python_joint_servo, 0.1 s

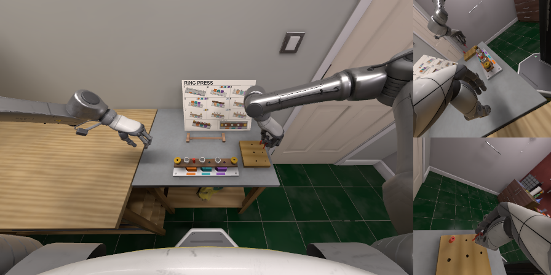R joints 88 56 -98 118 100 -100 -160, 521 -275 109, 1 1 -100, -55 -84 -1, 3, tips 17 40 135, 27 60 136, 6 59 135, -11 43 68. L joints 90 83 -123 106 -29 39 83, 497 293 122, 0 0 -100, -1 100 0, 35, tips 14 -25 134, 26 -77 135, 7 -76 135, -11 -43 71. Torso joints 713. Base. Head 0 50. Camera 133 0 607, 64 0 -77, 0 -100 0
right.servo_j([1.532, 0.980, -1.718, 2.056, 1.744, -1.738, -2.793])
right.gripper.move(0.003)
right.move_thumb(0.017, 0.040, 0.135)
right.move_index(0.027, 0.060, 0.136)
right.move_middle(0.006, 0.059, 0.135)
right.move_ring(-0.011, 0.043, 0.068)
left.servo_j([1.579, 1.448, -2.146, 1.849, -0.514, 0.677, 1.445])
left.gripper.move(0.035)
left.move_thumb(0.014, -0.025, 0.134)
left.move_index(0.026, -0.077, 0.135)
left.move_middle(0.007, -0.076, 0.135)
left.move_ring(-0.011, -0.043, 0.071)
torso.move(0.713)
base.move(0.000, 0.000, 0.000)
head.move(-0.001, 0.869)

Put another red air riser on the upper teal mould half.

right.servo_j([1.596, 0.946, -1.683, 2.023, 1.921, -1.744, -2.650])
right.gripper.move(0.000)
right.move_thumb(0.018, 0.050, 0.131)
right.move_index(0.024, 0.051, 0.133)
right.move_middle(0.006, 0.055, 0.133)
right.move_ring(-0.011, 0.043, 0.066)
left.servo_j([1.581, 1.449, -2.146, 1.848, -0.514, 0.679, 1.445])
left.move_index(0.026, -0.077, 0.136)
left.move_ring(-0.011, -0.043, 0.070)
torso.move(0.712)
